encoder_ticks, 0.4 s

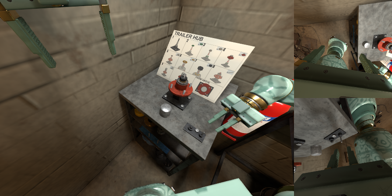R joints 104 99 -104 124 -71 87 68, 308 -301 86, -15 75 -64, -98 -18 2, 26. L joints 147 25 -96 96 -90 122 -132, 406 82 344, 2 -1 -100, 30 -95 1, 110. Torso joints 257. Base. Camera 179 -14 431, 67 -12 -73, -17 -98 0
3232,3170,866,3457,1236,3039,2824,26,3721,2327,958,3135,1024,3439,544,110,257,0,0,2048

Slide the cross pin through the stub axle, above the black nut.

3197,3147,830,3475,1244,2946,2842,26,3721,2327,958,3136,1024,3439,544,110,257,0,0,2048
